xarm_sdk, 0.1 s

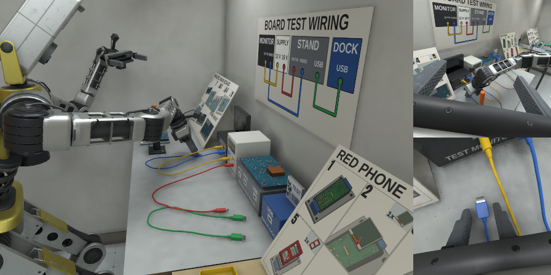R 587 31 24, 41 -19 -89, -41 -91 0, 35. L 443 298 360, 34 -94 -7, -93 -33 -13, 110. Base. Camera 87 -961 480, 46 82 -34, 87 -49 0
right.set_servo_cartesian([586.6, 30.8, 23.7, 179.8, -27.0, -24.3])
right.set_gripper_position(270)
left.set_servo_cartesian([443.3, 297.9, 359.5, -118.1, -81.5, -132.0])
left.set_gripper_position(850)
base.move(0.0, 0.0, 0.0)

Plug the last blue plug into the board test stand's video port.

right.set_servo_cartesian([586.6, 30.8, 15.7, 179.8, -27.0, -24.3])
left.set_servo_cartesian([443.3, 297.9, 359.5, -118.0, -81.5, -132.1])
